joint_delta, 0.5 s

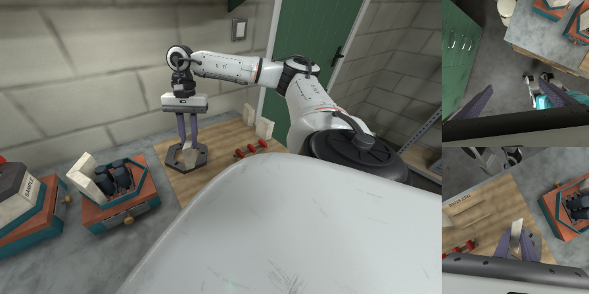R joints 90 76 -83 97 -79 97 -92, 409 -410 981, -8 17 -98, 92 40 -1, 25. L joints -7 136 37 96 -40 104 -149, 348 310 1256, 0 0 -100, 0 -100 0, 128. Torso joints 375. Base. Head -62 41. Camera 110 -75 1351, 35 -66 -66, -88 -47 0

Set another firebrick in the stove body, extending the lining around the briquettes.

R539339517327483512715490 L501499500500500501500500
